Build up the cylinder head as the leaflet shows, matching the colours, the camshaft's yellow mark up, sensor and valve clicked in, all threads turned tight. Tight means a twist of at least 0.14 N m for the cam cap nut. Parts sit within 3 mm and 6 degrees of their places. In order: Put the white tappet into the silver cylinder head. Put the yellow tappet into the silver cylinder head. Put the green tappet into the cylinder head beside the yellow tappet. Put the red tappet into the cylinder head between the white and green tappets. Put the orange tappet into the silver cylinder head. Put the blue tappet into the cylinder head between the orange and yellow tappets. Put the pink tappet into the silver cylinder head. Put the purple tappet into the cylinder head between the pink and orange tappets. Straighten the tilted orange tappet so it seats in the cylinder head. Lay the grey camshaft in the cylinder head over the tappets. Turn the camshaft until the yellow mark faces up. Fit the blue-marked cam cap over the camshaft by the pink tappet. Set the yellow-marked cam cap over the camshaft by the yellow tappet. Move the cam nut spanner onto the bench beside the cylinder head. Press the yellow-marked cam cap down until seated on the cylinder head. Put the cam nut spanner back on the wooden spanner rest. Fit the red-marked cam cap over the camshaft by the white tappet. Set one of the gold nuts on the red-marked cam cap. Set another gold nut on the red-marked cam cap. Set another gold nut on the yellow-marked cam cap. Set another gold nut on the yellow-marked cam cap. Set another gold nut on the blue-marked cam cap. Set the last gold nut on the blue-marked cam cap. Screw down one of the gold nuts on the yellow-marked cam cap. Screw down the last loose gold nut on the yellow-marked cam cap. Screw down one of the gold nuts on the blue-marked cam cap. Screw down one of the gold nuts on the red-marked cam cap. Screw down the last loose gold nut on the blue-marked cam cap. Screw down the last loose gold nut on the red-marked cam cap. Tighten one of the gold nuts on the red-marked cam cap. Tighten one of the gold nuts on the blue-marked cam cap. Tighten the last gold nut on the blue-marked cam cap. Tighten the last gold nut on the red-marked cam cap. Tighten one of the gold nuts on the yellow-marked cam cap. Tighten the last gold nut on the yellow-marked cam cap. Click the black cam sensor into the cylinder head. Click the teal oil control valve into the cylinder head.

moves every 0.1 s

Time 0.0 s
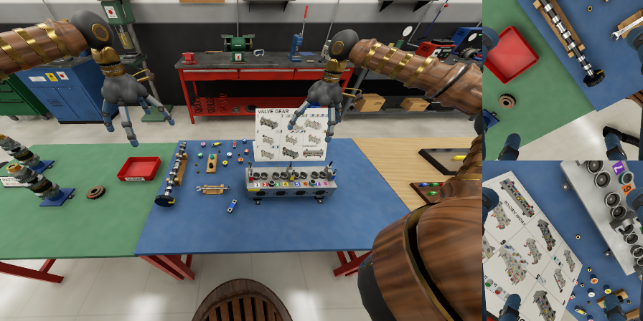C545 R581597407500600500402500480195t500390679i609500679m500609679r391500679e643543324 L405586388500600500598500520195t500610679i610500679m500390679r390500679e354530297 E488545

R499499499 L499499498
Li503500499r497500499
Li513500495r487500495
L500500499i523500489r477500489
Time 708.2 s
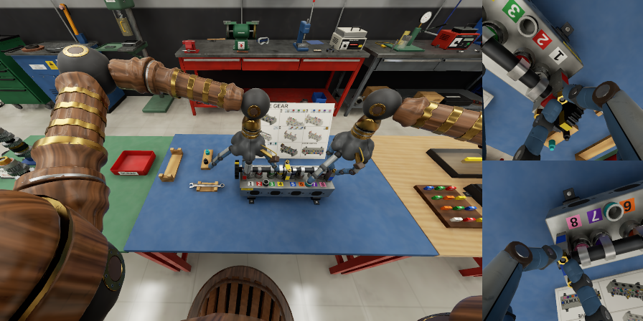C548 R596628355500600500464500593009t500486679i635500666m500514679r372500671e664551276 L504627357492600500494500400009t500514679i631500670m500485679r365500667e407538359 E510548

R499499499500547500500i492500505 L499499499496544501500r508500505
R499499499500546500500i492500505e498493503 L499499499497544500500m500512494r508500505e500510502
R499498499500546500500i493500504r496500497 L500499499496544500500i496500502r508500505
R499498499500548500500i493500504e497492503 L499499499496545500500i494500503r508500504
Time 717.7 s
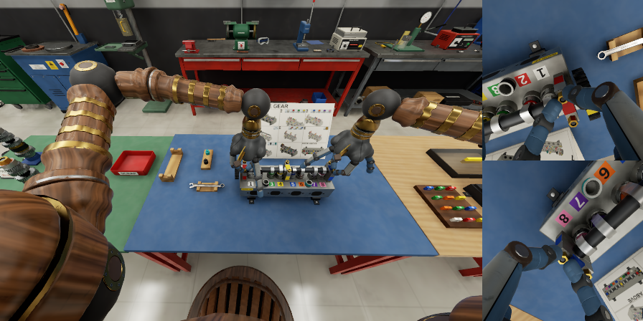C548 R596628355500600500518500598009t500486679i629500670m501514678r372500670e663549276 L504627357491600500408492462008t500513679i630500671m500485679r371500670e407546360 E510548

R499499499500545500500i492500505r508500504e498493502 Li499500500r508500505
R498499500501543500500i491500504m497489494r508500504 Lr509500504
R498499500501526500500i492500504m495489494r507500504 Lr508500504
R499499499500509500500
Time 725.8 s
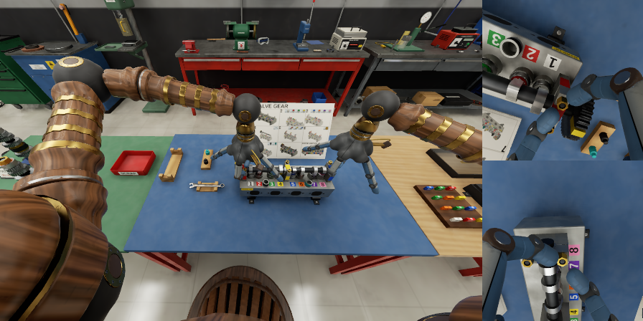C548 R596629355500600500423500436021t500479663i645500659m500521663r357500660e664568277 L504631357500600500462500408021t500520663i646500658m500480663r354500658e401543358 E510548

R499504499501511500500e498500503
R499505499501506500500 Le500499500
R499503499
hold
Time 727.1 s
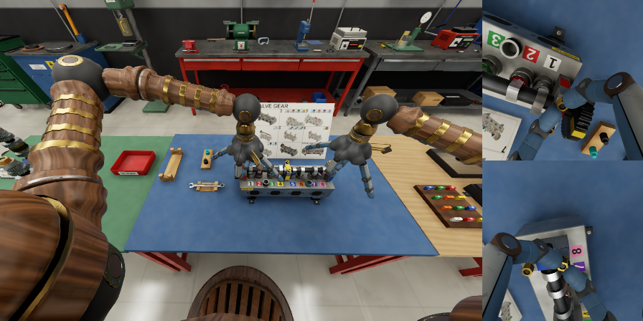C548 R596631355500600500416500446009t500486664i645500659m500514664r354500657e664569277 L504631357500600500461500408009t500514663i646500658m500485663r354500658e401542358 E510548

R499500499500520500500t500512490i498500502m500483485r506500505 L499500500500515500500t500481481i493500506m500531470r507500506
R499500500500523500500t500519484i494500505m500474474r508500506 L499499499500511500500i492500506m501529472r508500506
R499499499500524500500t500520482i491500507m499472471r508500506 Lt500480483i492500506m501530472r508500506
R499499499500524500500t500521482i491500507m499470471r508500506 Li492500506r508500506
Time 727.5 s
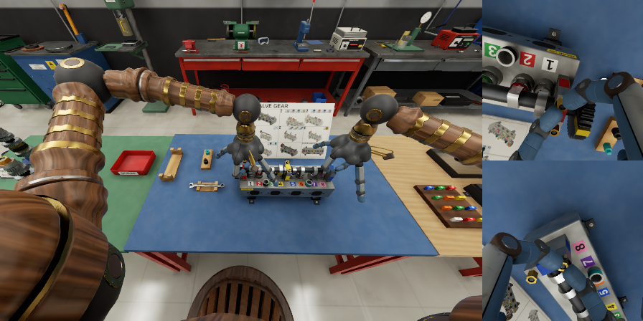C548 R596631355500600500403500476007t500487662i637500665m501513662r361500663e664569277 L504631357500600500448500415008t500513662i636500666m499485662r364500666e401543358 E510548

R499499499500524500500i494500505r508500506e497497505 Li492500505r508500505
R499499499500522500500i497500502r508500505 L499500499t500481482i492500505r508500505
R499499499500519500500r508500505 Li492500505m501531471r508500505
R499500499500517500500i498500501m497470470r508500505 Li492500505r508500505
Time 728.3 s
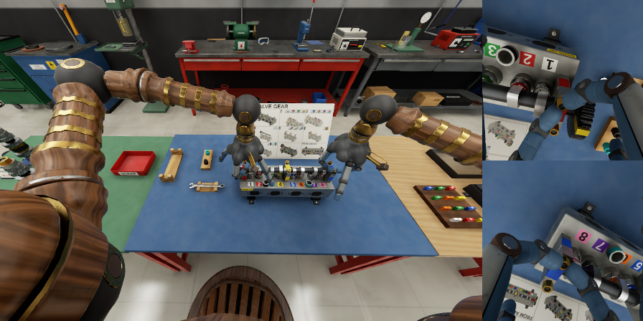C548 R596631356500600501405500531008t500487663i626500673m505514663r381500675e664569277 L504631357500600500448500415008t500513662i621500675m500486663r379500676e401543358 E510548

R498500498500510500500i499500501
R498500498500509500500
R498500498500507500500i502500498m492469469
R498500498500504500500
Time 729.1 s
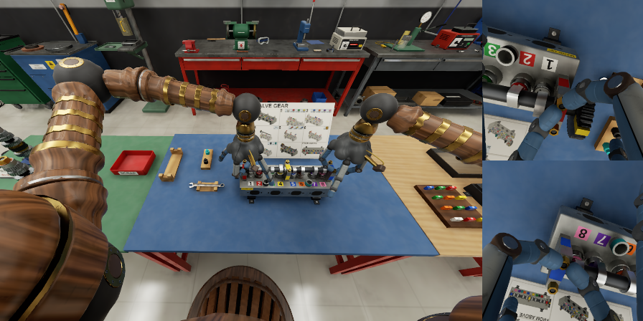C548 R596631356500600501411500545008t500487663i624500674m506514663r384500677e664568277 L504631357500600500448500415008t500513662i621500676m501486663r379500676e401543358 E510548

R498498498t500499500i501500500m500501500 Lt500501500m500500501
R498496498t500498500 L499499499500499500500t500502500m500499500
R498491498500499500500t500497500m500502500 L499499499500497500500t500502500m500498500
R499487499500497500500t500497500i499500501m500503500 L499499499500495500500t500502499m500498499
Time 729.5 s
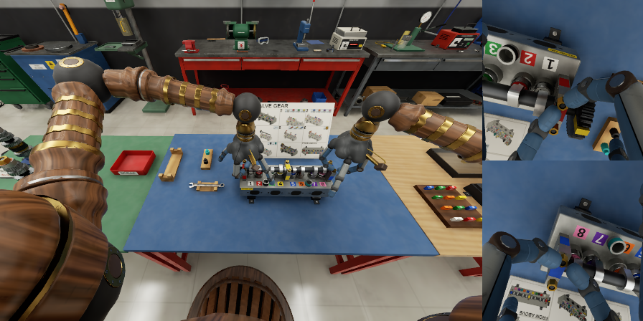C548 R596628355500600500410500544012t500484663i624500674m505515663r384500677e664567277 L504631357500600500451500413012t500516663i621500676m501484663r379500676e401543358 E510548

R499484501500489500500t500495500i509500494m498506500r487500494 L499499499500494499500t500504499i505500497m500495499r495500497
R498484503500480500500i513500491m496505500r483500491e497491507 L499500499500494499500t500504500i514500491r486500492e501499500
R498485506500472500500i515500489m496503500r479500487e495491510 L499500499500493500500i515500491m500497500r486500491
R499486509500467500500i514500489m497501500r483500487e494495512 L499499499500493500500i515500490r486500491
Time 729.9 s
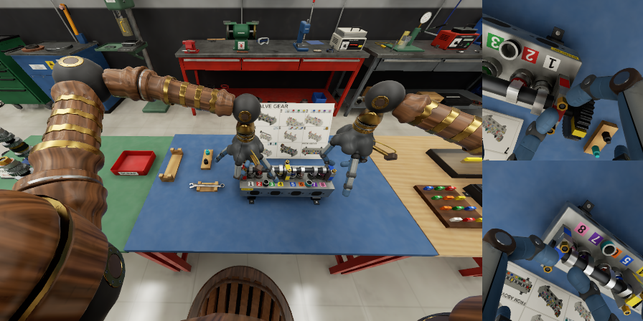C548 R596623358500600500401500512021t500480663i637500665m502520663r365500667e664565279 L504631357500600500460500408020t500520662i634500667m501480662r367500668e401543358 E510548

R500489511500463500500i510500492r487500490e495499511 Li512500490r489500491
R500493513500461500500i507500494m499500500r492500493e493501514 Li509500493r490500491
R500499514500462500500e493503514 Li506500494r492500494
R499505514500465500500r498500498e494507513 Li504500497
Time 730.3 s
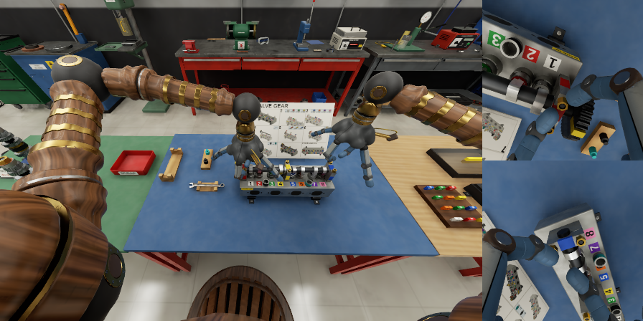C548 R596620364499600499410499456021t500480663i644500660m500520663r355500658e662564283 L504631357500600500462500408020t500520663i644500659m501480662r355500658e401542358 E510548

R499509511501470499500i503500497e496508510
R499512506501476499500e497508506 L499500499
R498514502501487500500e497509505
R498512500501496500500
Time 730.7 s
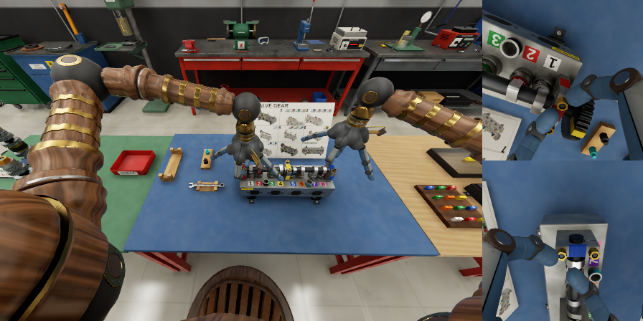C548 R596626367500600500427500432021t500480663i644500660m500520663r354500658e660567285 L504630357500600500462500408020t500520663i646500658m501480662r354500658e401542358 E510548

R499507499
R500502499
hold
hold
R499502500500499500500 L499500499t500498500m499502500
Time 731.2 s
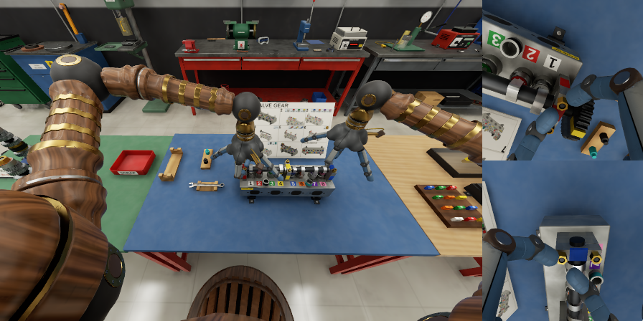C548 R596627367500600500427500432021t500480663i644500660m500520663r354500658e661568285 L504630357500600500462500408020t500520663i646500658m501480662r354500658e401542358 E510548

R499505500499498500500 L499501499t500495500m499504500
R499507500 Lm500505500
R499506500 Lt500495500m500505500
R499503499 Lt500495500m500505500
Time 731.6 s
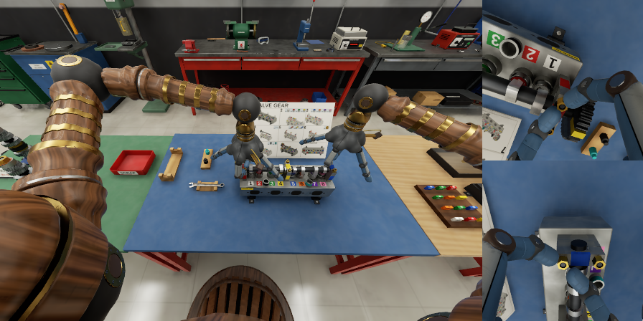C548 R596630367500600499428499431021t500480663i644500660m500520663r354500658e660570286 L504631357500600500462500408011t500515663i646500658m500484663r354500658e401542358 E510548

L499499499500501500500t500500499m500501500
L499500499500508500500t500493494i498500502m500512491r503500503
L499500499500515500500t500486487i495500505m500523479r508500506e502503502
L499500499500517500500t500480483i492500507m501530471
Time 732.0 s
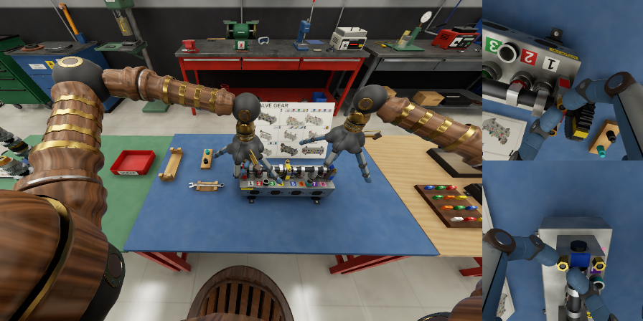C548 R596631367500600499428499431021t500480663i644500660m500520663r354500658e660570286 L504631357500600500451500413008t500513662i644500659m499486662r357500660e401543358 E510548

L499499499500518500500t500481483i492500507m501529472r508500506
L499499499500519500500t500480483i492500506r508500506
L500499499501518500500i492500506r508500505e501503501
L500499499501517500500i493500505r508500505
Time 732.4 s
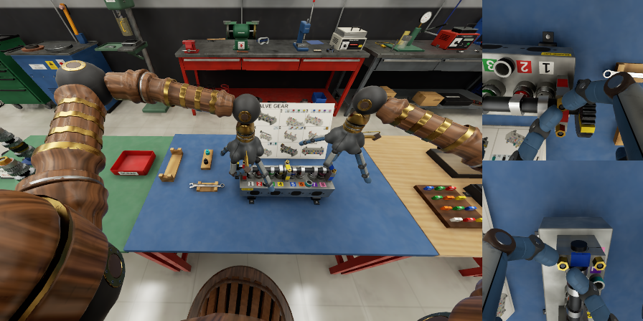C548 R596631367500600499428499431021t500480663i644500660m500520663r354500658e660570286 L504632357500600500429500429007t500513662i634500667m499486662r368500668e401545358 E510548

L499499499500516500500i493500505m501530472r508500505
L499499499500515500500i496500503r508500505
L499500499500514500500i498500501m502530471r509500505e500503501
L499500500500512500500m503530471r508500504
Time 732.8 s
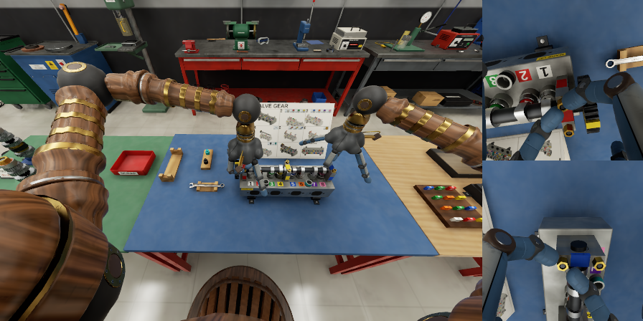C548 R596631367500600499428499431021t500480663i644500660m500520663r354500658e660570286 L504631357500600500415500447008t500513662i628500672m497485663r377500674e401546358 E510548

L499500500500510500500i501500499r507500503
L499500500500508500500
L499500500500507500500
Lm507530470
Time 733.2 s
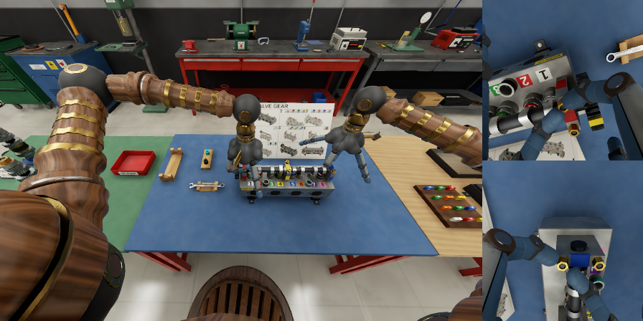C548 R596631367500600499428499431021t500480663i644500660m500520663r354500658e660571286 L504632357500600500409500459008t500513662i624500674m495485663r384500677e401547359 E510548

hold
hold
R499500499t500506500i502500498m500495500 Lt500489492i503500498m504517487
L499499501t500500501i501500500m500501500
Rt500506500m500495500 L499499501500498499500t500501500m500499500
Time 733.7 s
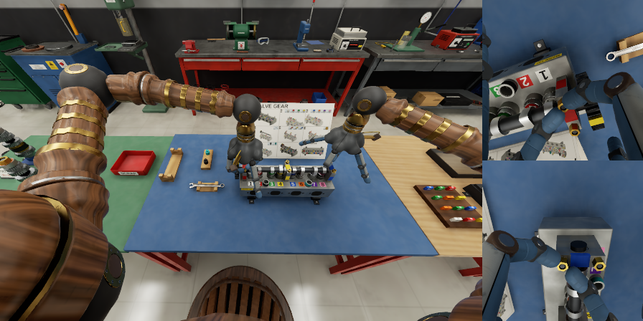C548 R596631367500600499428499431013t500484664i643500660m500517663r354500658e660571286 L504631357500600500408500460008t500513663i623500675m495485663r384500677e401547359 E510548

Rt500506499i503500497m500494499 L499499500501495499500t500502500m500498500
Rt500500499m500494499 L498500500501490500500t500502499i501500500m500498499e502498500
R498500499501502500500t500505496i503500497m500493495r501500501 L499499500500484500500t500503499m500497499r498500499
R498500499501513500500t500513489i499500500m500482484r505500504 L499499499500480500500t500506500i510500493m502496500r486500493e501496500
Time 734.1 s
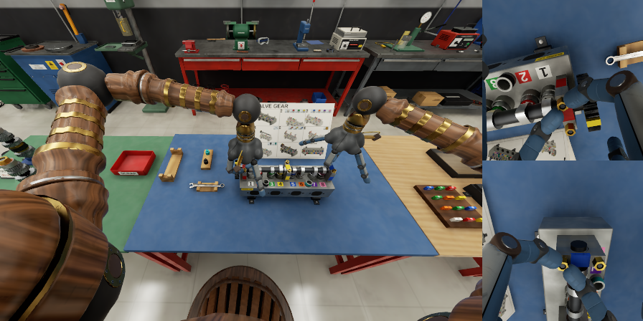C548 R596631367500600500427500431009t500486663i642500661m501514664r354500658e660571285 L504631357500600500416500447013t500516662i625500674m495483662r384500677e401546358 E510548

R499499500500524500500t500520482i496500503m499473473r508500506 L499499499500477500500t500504500i513500491m503497500r483500491
R499499499500529500500t500521481i494500505m499472472r508500506 L499500499500476500500i511500492m503498501r483500490
R499499499500530500500t500521482i495500504m499471472r508500506 L499500499500478499500i514500489m503499500r484500489e499497499
R499499499500530500500i496500503r508500505e499499502 L499499499500486499500i510500491r487500490
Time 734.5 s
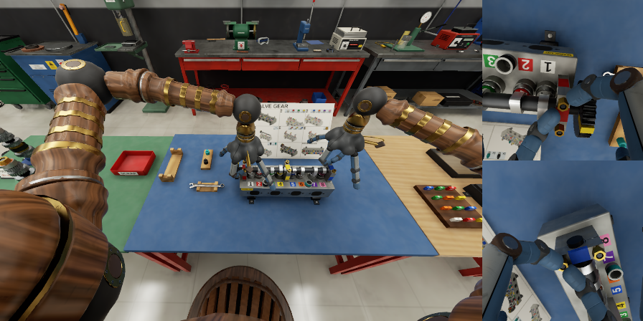C548 R596632367500600500406500466006t500487663i634500668m501513662r363500664e660572285 L504631357500600500439500421020t500520662i636500666m499480663r364500665e401544358 E510548

R499499499500530499500r508500505 Li509500492r491500493
R498499499500530499500i497500502m499470471r508500505
R498499499500530500500 Lr498500498
R498499499500525500500t500521481i498500501r506500504e499501502
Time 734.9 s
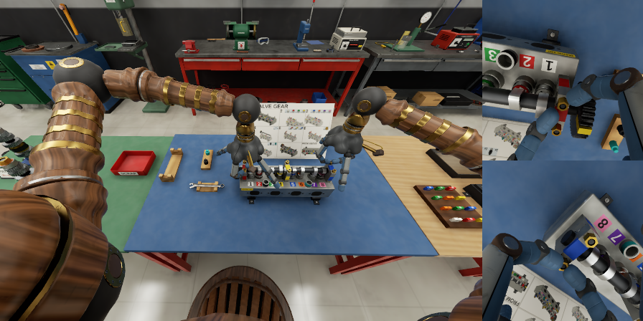C548 R596632367500600500401500511007t500487663i630500671m501514663r372500670e660572285 L504632357500600500442500418021t500520662i645500658m500480662r355500658e401543358 E510548

R498499499500520500500r506500504 Lr499500499
R498500499500518500500i498500501r506500504 Lr496500496
R498500498500517500500i496500502m496470470r507500504
R498500498500515500500i496500502r507500503e499500502 Lr497500497
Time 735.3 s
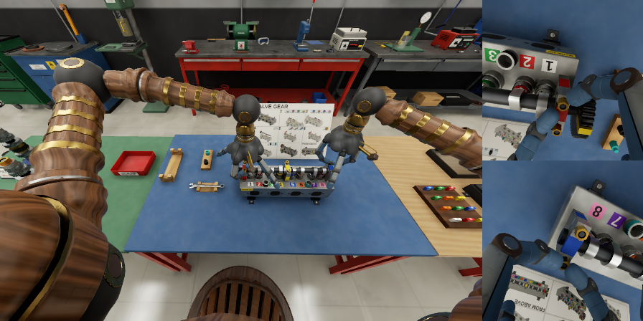C548 R596632367500600500408500539007t500487664i627500672m504514663r379500675e660573285 L504632357500600500442500418021t500520662i645500658m500480662r356500660e401543358 E510548

R498500498499514500500i496500502 Lr496500497
R498500498499512500500i495500502
R497500498500510500500 Lr498500498
R497500498500508500500i495500502m492469470
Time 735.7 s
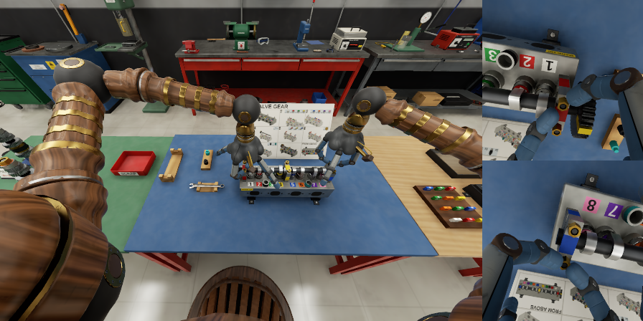C548 R596632367500600500416500555008t500487664i621500675m505514663r385500677e660572286 L504632357500600500442500418021t500520662i645500658m500480662r354500657e401543358 E510548

R497500498500507500500i495500502
hold
hold
Rt501517485m496475478 L498500499t500498500m500502500
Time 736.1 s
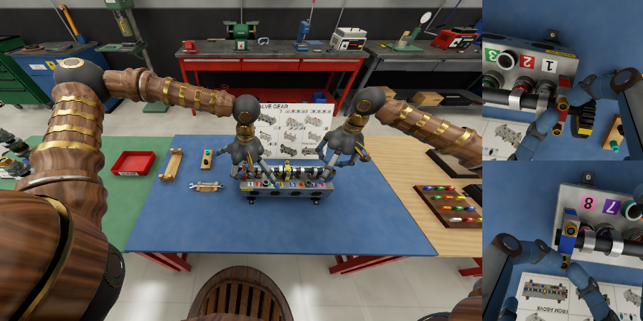C548 R596632367500600500420500560008t500487664i616500677m505514663r385500677e660572286 L504632357500600500442500418021t500520662i645500658m500480662r354500657e401543358 E510548

R497499498t500506496i501500500m497491494 L498501499t500496500m500505500
R497498498t500499500m500501500 Lt500496500
R497497498t500498500 Lt500496500m500505500
R498492498t500498500m500502500 Lt500496500m500505500
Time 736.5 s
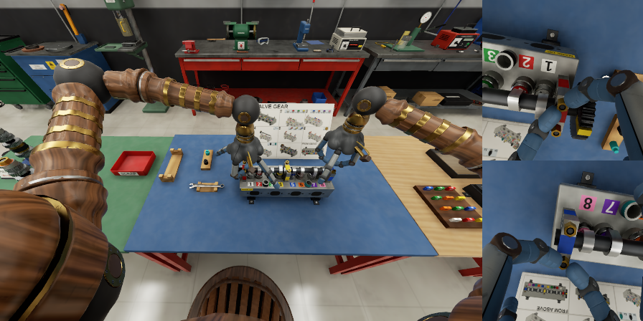C548 R596631367500600500420500560010t500485664i617500676m505515663r385500677e660572286 L504632357500600500442500418012t500516662i645500658m500484663r354500657e401544358 E510548

R498489499500500500500t500498499m500503500 Lt500496500m500499500
R499489499t500495499i508500496m499506500r491500496e499493503 L499499499500503500500t500501500m500501499
R499492499i517500490m497505500r484500491e499494503 L499500499500507500500t500493494i497500503m500513490r503500503
R499495499i518500489m496503500r483500491e500497501 L499500500500512500500t500486487i495500505m500525479r507500506
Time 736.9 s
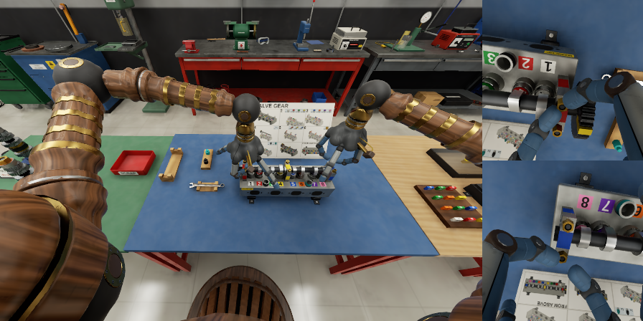C548 R596626367500600500420500560019t500481663i625500673m504519663r377500673e660568286 L504631357500600500438500421009t500514662i645500658m500485663r354500658e401543358 E510548

R499497500i516500489m496501500r484500490 L498499499500516500500t500481483i492500506m500531471r507500506
Ri513500490r487500491 L498499499500517500500i492500506m501530472r508500506
Ri510500492r489500491 L498499499500516500500t500481483i492500506r508500506
Rr492500494 L498499499500515500500i492500505r508500506e501500501
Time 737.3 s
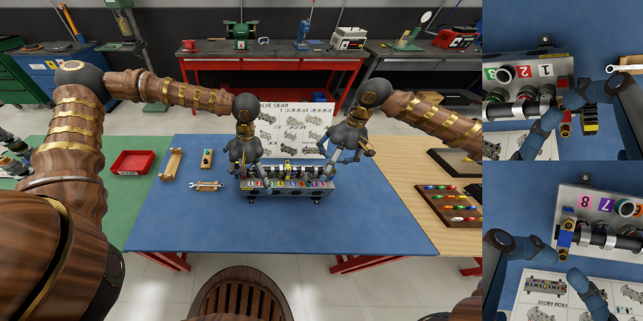C548 R596626367500600500420500560021t500480663i643500660m500520663r359500662e660568286 L504631357500600500421500438007t500513662i636500666m498486662r364500665e400545358 E510548

Rr495500496 L498499500501514500500i492500505r508500505
L498500500501512500500i492500505r508500505
L498500500500510500500i492500505m505530471r508500505
L498500500500509500500i492500505r508500505
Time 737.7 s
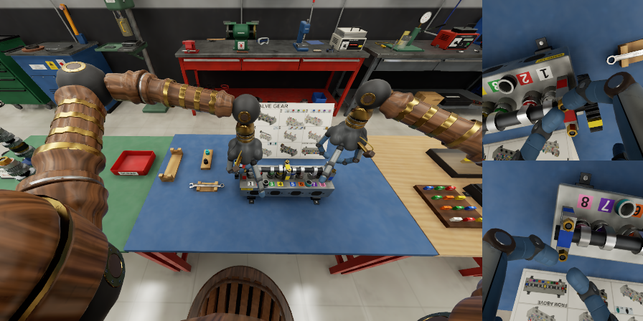C548 R596626367500600500420500560021t500480663i645500658m500520663r354500658e660568286 L504631357500600500411500454008t500513662i626500672m496486663r373500672e400546358 E510548

L498500501500507500500i491500504r507500504
R499499499 L498500501500504500500
Li495500502m507531471
hold
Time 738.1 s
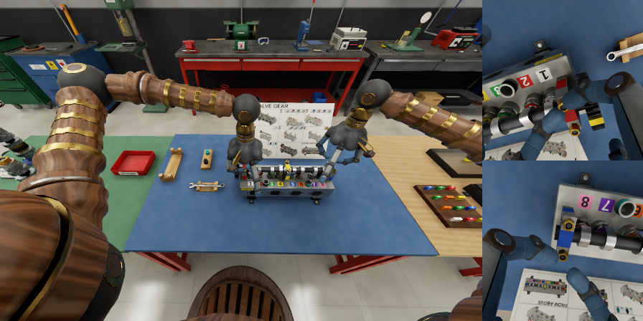C548 R596626367500600500420500560021t500480663i645500658m500520663r354500658e660568286 L504631357500600500409500460008t500513662i616500676m496486663r380500676e400546359 E510548

hold
Lt500489492m504517487
L498499500t500500499i501500499m500501500
L498499500501498500500t500501500m500499500
L498499500500496500500t500502500m500498500
L499499500500492500500t500503500m500498499
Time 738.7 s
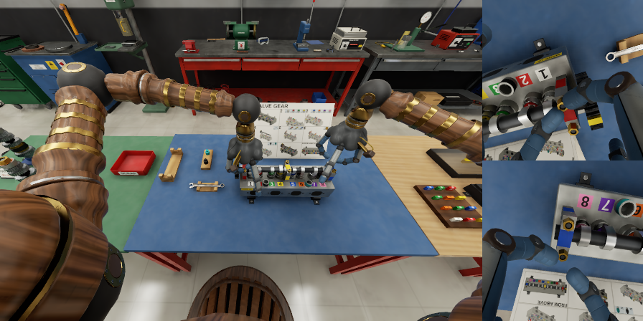C548 R596626367500600500420500560021t500480663i645500658m500520663r354500658e660568286 L504631357500600500410500457011t500514662i617500676m496484664r380500676e401546358 E510548

L499500500500487500500t500503500m500498499
L499500499500482500500t500505500i511500495m502496499r489500494
L499499499500480499500i519500490m503497500r484500490e501496499
L499499499500480499500i517500490m503498500r481500487
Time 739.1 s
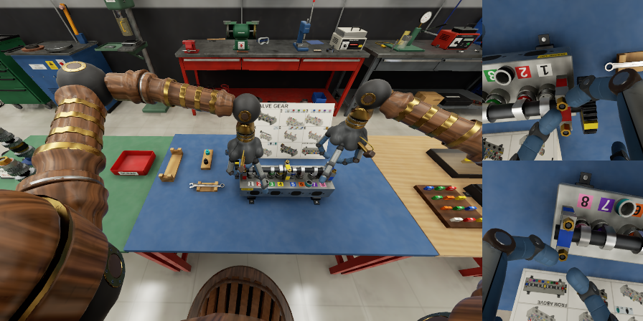C548 R596626367500600500420500560021t500480663i645500658m500520663r354500658e660568286 L504631357500600500423500436019t500519662i627500671m497481662r371500671e401545358 E510548

L499499499500481500500i516500489m502499501r485500489
L499500499500488500500i512500491r490500491
L499500499i509500493m501499500r494500495
Lt500500501m501500500
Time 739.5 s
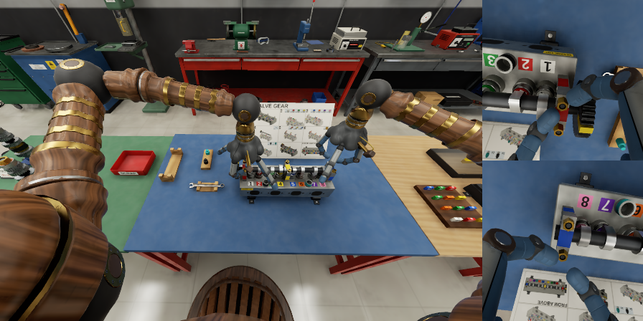C548 R596626367500600500420500560021t500480663i645500658m500520663r354500658e660568286 L504631357500600500437500423020t500520662i644500660m499480663r356500659e401544358 E510548

Li502500498r498500498
Lt500498500m500503500
Lt500495500m500505500
L499500499t500495500m500505500r499500499
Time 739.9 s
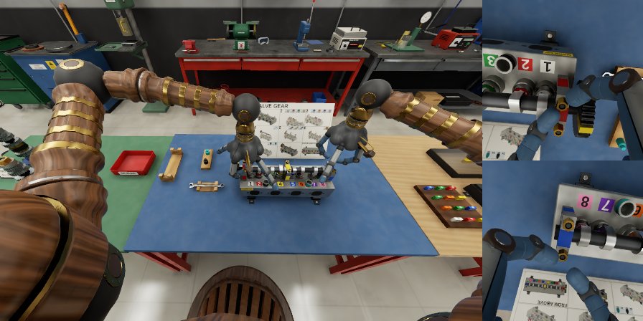C548 R596626367500600500420500560021t500480663i645500658m500520663r354500658e660568286 L504631357500600500436500423016t500518663i645500658m500482663r355500658e401544358 E510548

Lt500495500m500505500
Lt500495500m500505500
Lt500497500m500500499
Lt500493494i497500503m500512490r503500503
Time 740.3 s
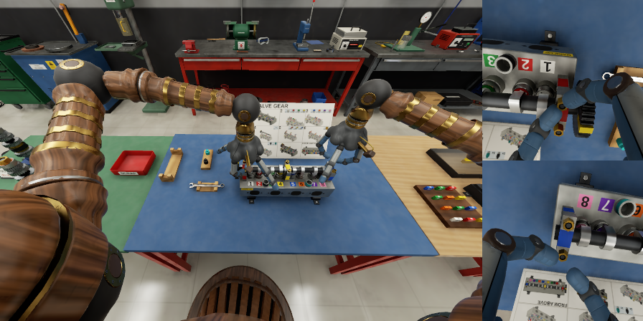C548 R596626367500600500420500560021t500480663i645500658m500520663r354500658e660568286 L504631357500600500436500423009t500513664i646500658m500485664r354500657e401544358 E510548

Lt500486486i492500506m500524479r506500505
Lt500481481m500531470r508500506
Li492500506m500530472r508500506
Lt500481483i492500506r508500506
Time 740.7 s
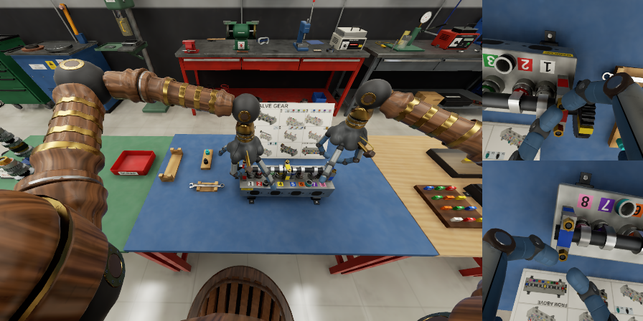C548 R596626367500600500420500560021t500480663i645500658m500520663r354500658e660568286 L504631357500600500436500423006t500512662i637500665m500486662r363500664e401544358 E510548

Li492500505r508500505
L499499499500501500500i492500505r508500505
L499499499500507500500i492500505r508500505
L499499499500513500500i492500505r508500505
